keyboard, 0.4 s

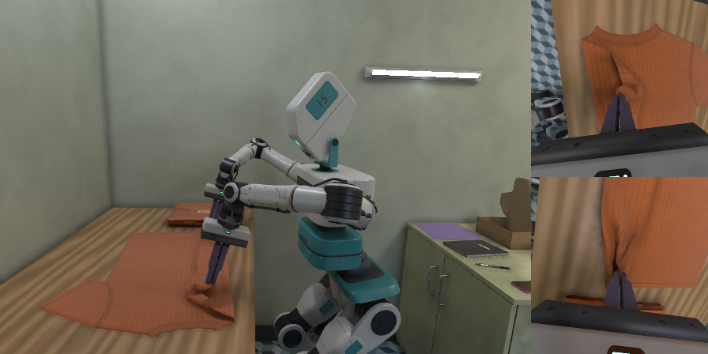R -214 474 1347, -27 96 -5, -94 -27 -19, 4. L -140 468 879, -27 96 -6, -94 -28 -19, 4. Base. Camera 518, 1 19 98, 100 -3 0

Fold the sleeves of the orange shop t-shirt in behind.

R> d2 r15 w5 i1 l5 L> d6 r37 w1 i1 l3 x2
